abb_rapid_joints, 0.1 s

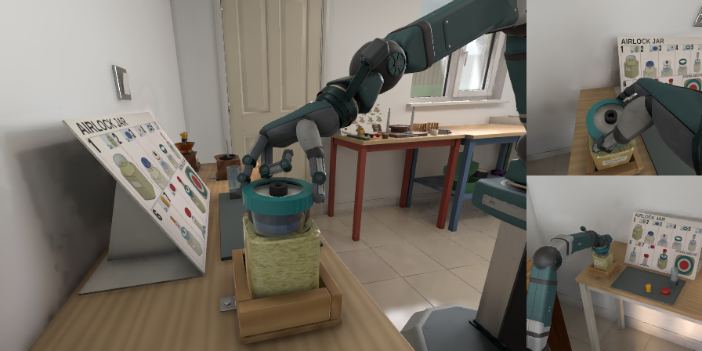R joints -10 30 83 15 54, 763 161 161, 31 55 -78, 87 -50 0, 61, tips 14 -6 124, 14 96 125, 6 44 63. Torso joints 471. Camera 827 453 267, -15 -95 -28, -99 17 -4
MoveAbsJ [-10.0,30.2,83.4,14.8,53.5], vmax, fine, tool0;
g_MoveTo 60.5;
Set_thumb [13.6,-5.6,124.1];
Set_index [14.3,96.1,125.4];
Set_middle [6.4,43.8,63.4];
Set_torso [471.2];

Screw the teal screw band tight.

MoveAbsJ [-9.9,29.1,87.6,7.9,58.9], vmax, fine, tool0;
g_MoveTo 45.2;
Set_thumb [18.4,9.2,126.1];
Set_index [15.4,83.6,127.6];
Set_middle [6.4,44.6,62.9];
